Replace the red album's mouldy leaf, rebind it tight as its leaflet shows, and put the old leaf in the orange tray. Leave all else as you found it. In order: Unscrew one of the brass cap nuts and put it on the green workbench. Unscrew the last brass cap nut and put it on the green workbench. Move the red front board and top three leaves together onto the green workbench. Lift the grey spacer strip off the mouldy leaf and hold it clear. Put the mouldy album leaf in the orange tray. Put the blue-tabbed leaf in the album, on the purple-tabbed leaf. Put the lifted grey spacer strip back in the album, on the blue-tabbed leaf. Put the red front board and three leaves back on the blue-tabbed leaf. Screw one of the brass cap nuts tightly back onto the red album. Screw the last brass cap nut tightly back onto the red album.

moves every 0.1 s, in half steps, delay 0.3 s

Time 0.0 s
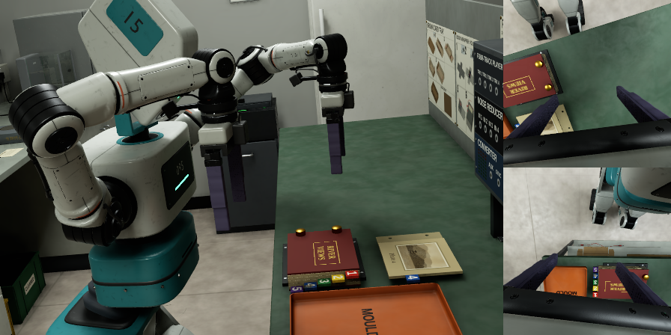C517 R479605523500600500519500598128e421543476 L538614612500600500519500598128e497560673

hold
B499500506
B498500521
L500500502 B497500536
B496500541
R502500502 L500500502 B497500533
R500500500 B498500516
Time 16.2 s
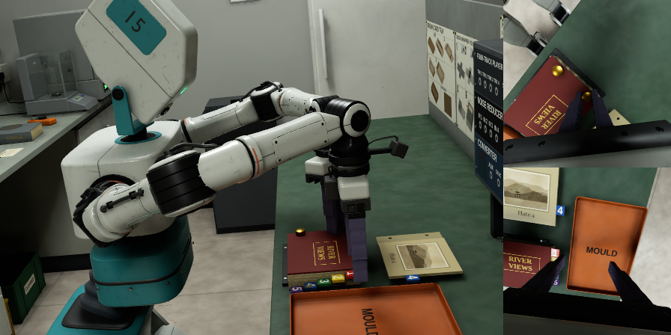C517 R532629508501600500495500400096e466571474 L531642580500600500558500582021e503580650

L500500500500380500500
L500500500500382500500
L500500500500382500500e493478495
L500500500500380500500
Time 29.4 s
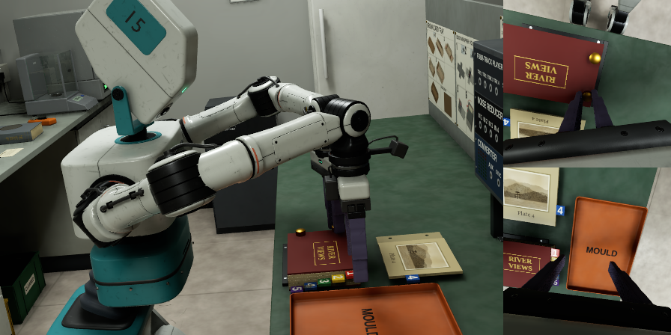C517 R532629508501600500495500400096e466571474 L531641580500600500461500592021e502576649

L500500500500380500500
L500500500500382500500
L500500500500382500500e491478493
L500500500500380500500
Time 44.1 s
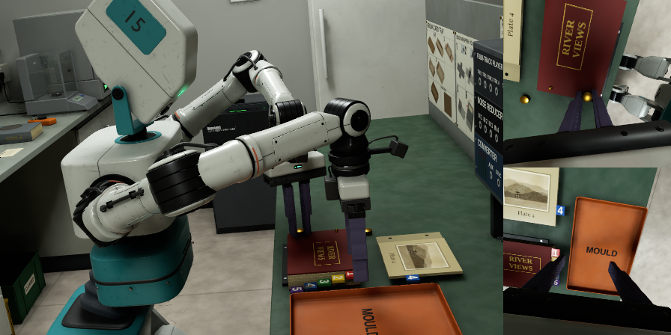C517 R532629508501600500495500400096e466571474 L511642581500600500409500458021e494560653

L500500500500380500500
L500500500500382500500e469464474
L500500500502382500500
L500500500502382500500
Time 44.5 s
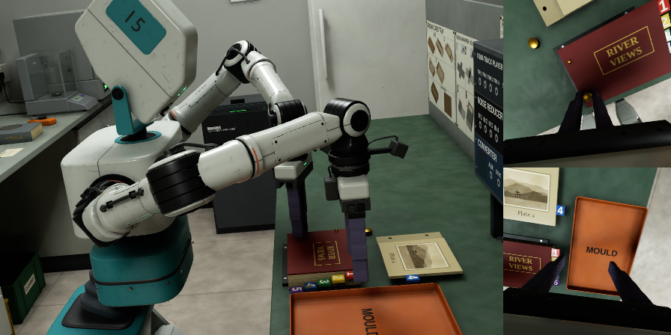C517 R532629508501600500495500400096e466571474 L511642581500600500476500403021e489553650

L500500500502382500500
L500500500502380500500
L500500500502388500510
L500500500502432500500
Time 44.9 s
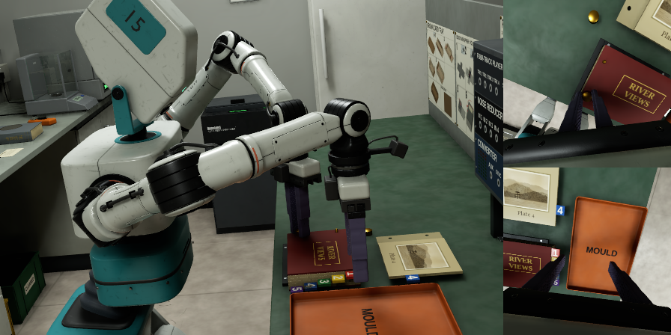C517 R532629508501600500495500400096e466571474 L511642581499600500561500421021e482545644

L500500500500476498500
hold
hold
L500500500
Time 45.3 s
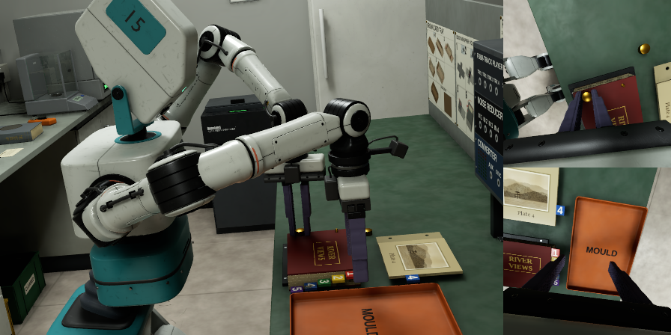C517 R532629508500600500495500400096e466571474 L511642581500600500599500483021e476540638

hold
hold
L500500500502550502500
L500500500502600500500
L502500500500618500500
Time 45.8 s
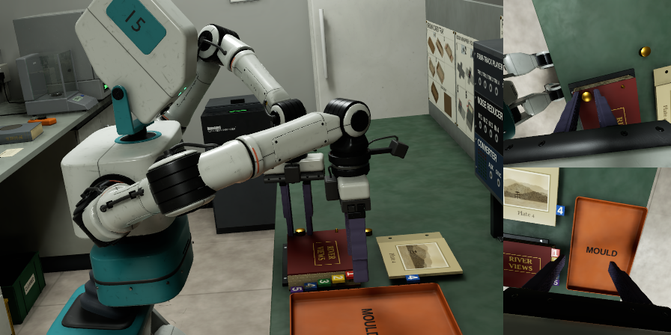C517 R532629508501600500495500400096e466571474 L511642581501600500599499485031e475540638

L500500500500620500500
L500500500500618500500e530530528
L500500500500618500500
L500500500500618500500
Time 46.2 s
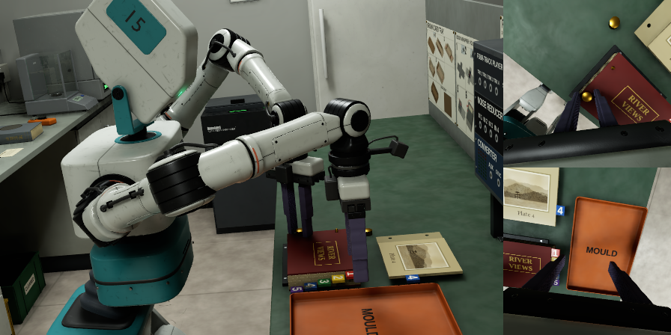C517 R532629508501600500495500400096e466571474 L511642581500600500565500424031e481544643

L500500500500618502500e525532522
L500500500500620502500
L500500500498620500500
L500502500498618500500
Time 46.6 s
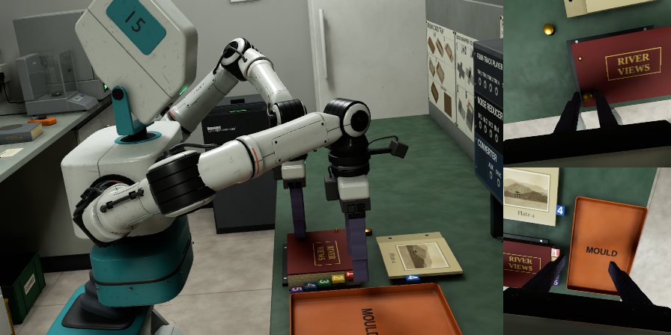C517 R532629508501600500495500400096e466571474 L511642581500600500482500402031e488552649

L500502500500618500500e519528509
L500500500500618500500
L500500500500618500500
L500500500500620500500
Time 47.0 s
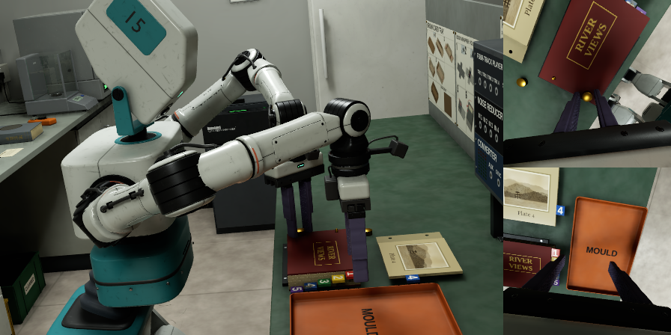C517 R532629508501600500495500400096e466571474 L511642581500600500411500454031e494559653

L500500498500620500500e512524504
L500500500500618500500
L500500500500618500500
L500500500500618500500
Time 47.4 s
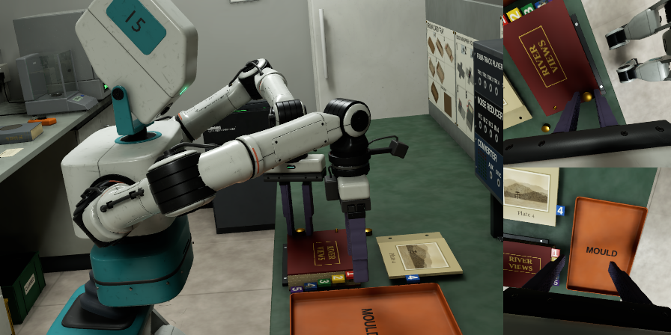C517 R532630508501600500495500400096e466571474 L511642581500600500409500541031e497566655

L500500500500618500500e510522501
L500500500502620500500
L500502500500620500500
L500502500500618500500
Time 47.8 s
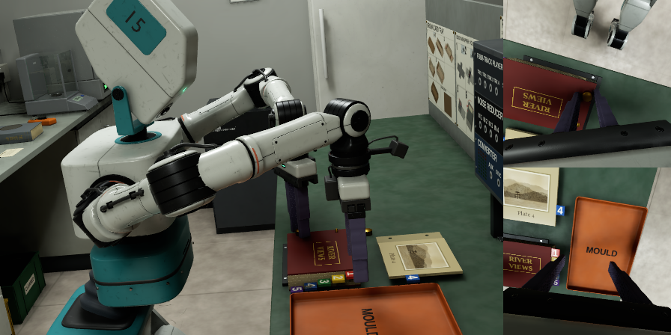C517 R532629508501600500495500400096e466571474 L511642581500600500474500597031e500572656

L500500500500618500500e504516499
L498500500500620500500
L500498500500612498469
L500500500500570498500
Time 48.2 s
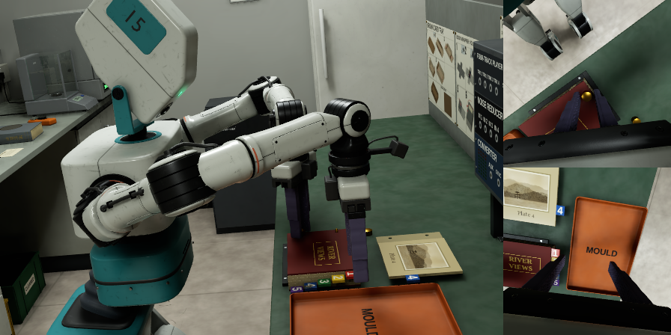C517 R532630508501600500495500400096e466571474 L511642581500600500560500580031e502577656

L500500500500524500500
hold
hold
L500500500
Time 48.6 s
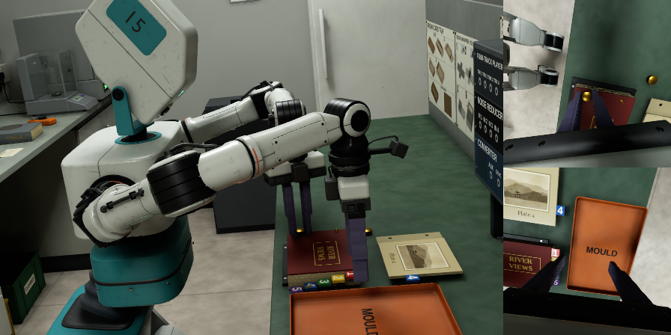C517 R532629508501600500495500400096e466571474 L511642581500600500596500528021e503580656

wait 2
L500500500500450500500
L500500500500400500500e494480499
L500500500500382500500
L500500500500382500500
L500500500500382500500e492476499
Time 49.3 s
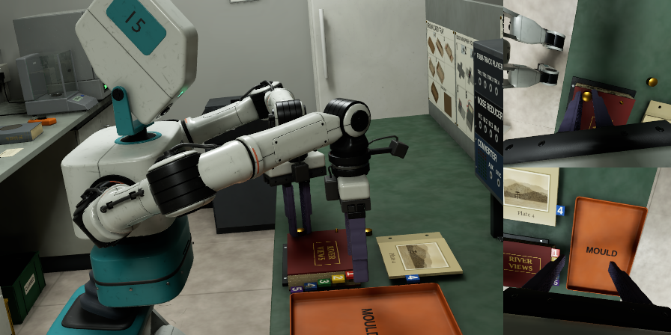C517 R532629508501600500495500400096e466571474 L511642581500600500591500541021e503580656

L500500500500380500500
L500500500500380500500
L500500500500382500500e490474497
L500500500500382500500
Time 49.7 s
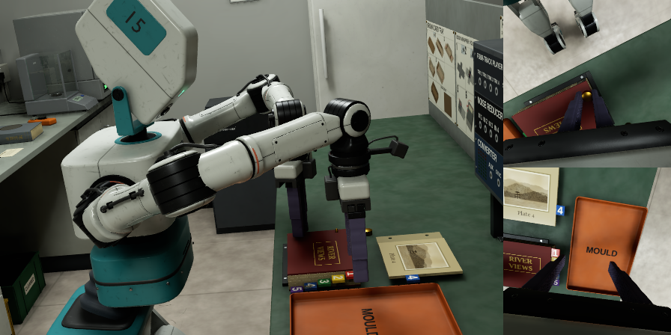C517 R532629508500600500495500400096e466571474 L511642581500600500525500597021e501575656

L500500500500380500500
L500500498500380500500e487472494
L500500498500382500500
L500500498500382500500
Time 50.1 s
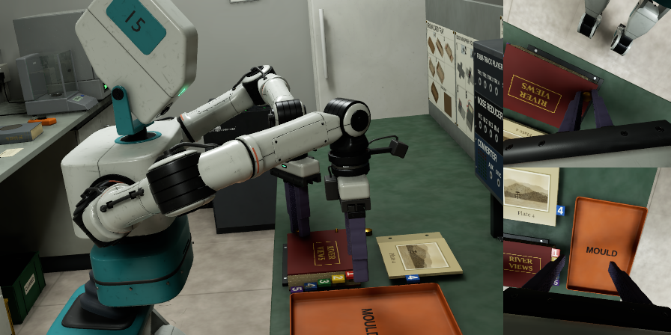C517 R532629508501600500495500400096e466571474 L511642581500600500440500580021e499570655

L500500498500380500500e483468492
L500500498500380500500
L500500498500382500500
L500500498500382500500e478466487
